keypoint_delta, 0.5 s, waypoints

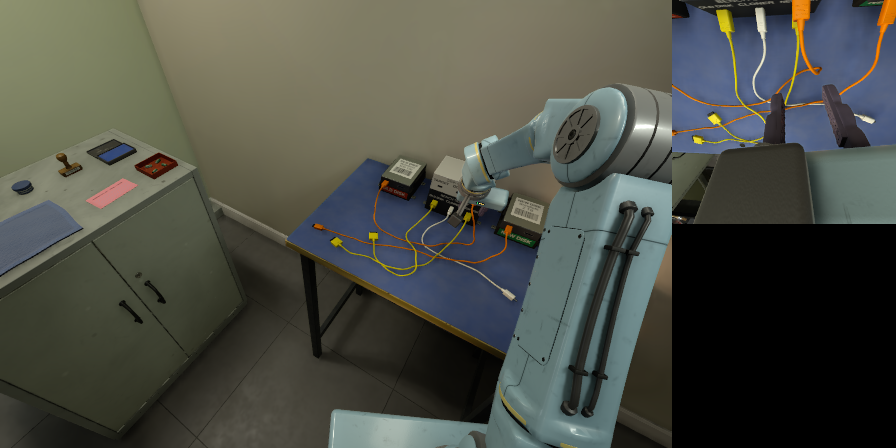R 327 540 592, 13 94 32, 92 0 -38, 38. Base. Camera 679, 0 71 70, 100 0 0

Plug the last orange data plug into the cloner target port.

R313564503476497498484497527 B500500500
